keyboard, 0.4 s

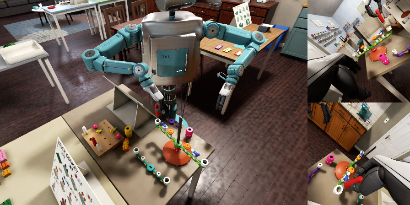R -2 635 666, 0 100 0, 63 0 -77, 13, tips 15 31 124, 22 59 125, 4 59 125. L 371 702 739, -13 97 -22, 50 26 83, 59, tips 15 -10 124, 21 -83 125, 4 -84 125. Base. Camera 1628, -2 67 74, 100 3 0

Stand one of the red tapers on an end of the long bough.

R> d2 f28 w2 x13 thumb -1 -2 1 index 0 0 1 middle -1 0 1 L> x1
